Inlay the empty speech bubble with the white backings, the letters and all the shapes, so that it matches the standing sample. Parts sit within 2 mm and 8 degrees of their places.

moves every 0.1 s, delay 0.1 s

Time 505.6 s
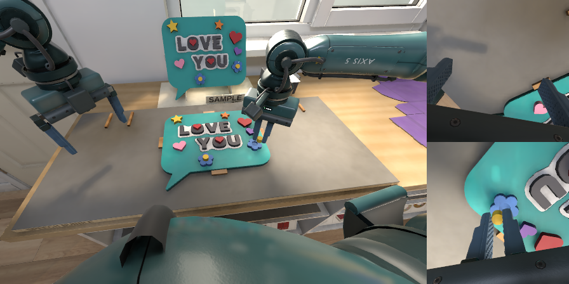C548 R531584328500600500410500544013e604527308 L434570316501600500559499581110e382523263 E484548

L495499499
R500501500500499500500
hold
hold
R500502500
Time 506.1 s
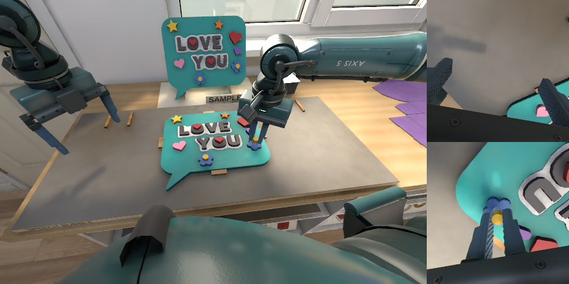C548 R530586329500600501410500543013e602527310 L432570316501600500559500581110e381523261 E484548

R501504500
R501506500
R500506500
R500505500
R500504500
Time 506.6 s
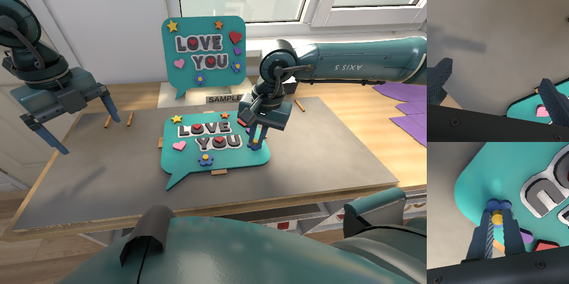C548 R530588329500600501410500543013e602528310 L432570316501600500559500581110e381523261 E484548

R500503500
hold
hold
R500500500
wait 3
R500500500500500500510
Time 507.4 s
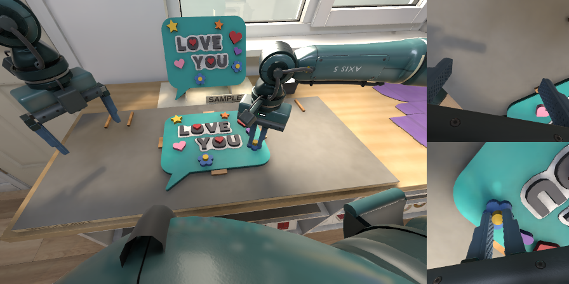C548 R530589329500600501410500543013e602528310 L432570316501600500559500581110e381523261 E484548

R500500500500500500506
hold
hold
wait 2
R500497500
R500490500
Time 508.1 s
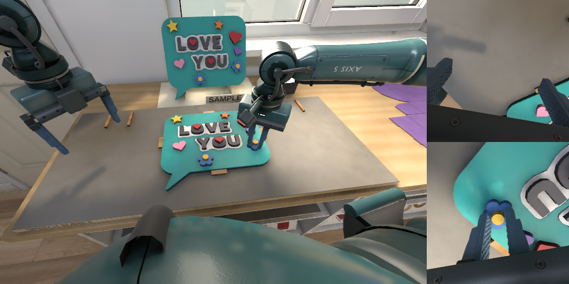C548 R530589329500600501410500543019e602528310 L432570316501600500559500581110e381523261 E484548

R505483500500500500540
R517481500500500500540
R531481500500500500540
R546481501500500500540
R555481501500501500540
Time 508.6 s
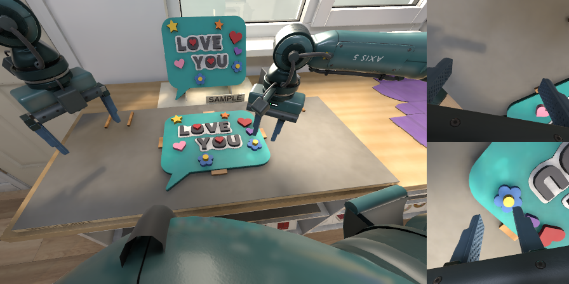C548 R537581329500600501410500543043e607527305 L432570316501600500559500581110e381523261 E484548

R558481500500501500540
R555481500500500499540
R549483500500500499540
R539487500
R526491500
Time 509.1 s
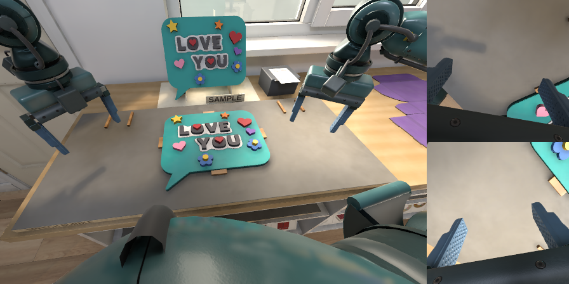C548 R565571329500600501410500544088e623533284 L432570316501600500559500581110e381523261 E484548

R514495501
hold
R501500500
hold
hold
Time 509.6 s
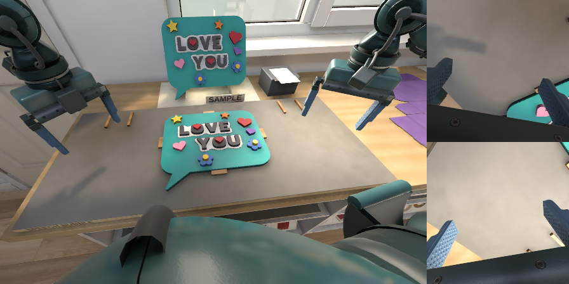C548 R572569329500600501410500544110e625535280 L432570316501600500559500581110e381523261 E484548

hold
hold
hold
hold
hold
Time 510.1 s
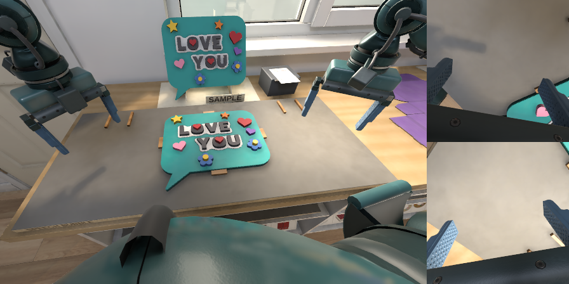C548 R572569329500600501410500544110e625535280 L432570316501600500559500581110e381523261 E484548

hold
hold
hold
hold
hold
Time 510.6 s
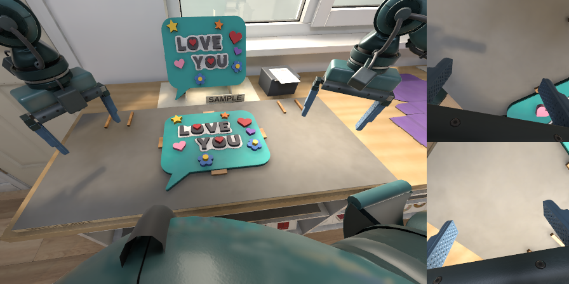C548 R572569329500600501410500544110e625535280 L432570316501600500559500581110e381523261 E484548

done
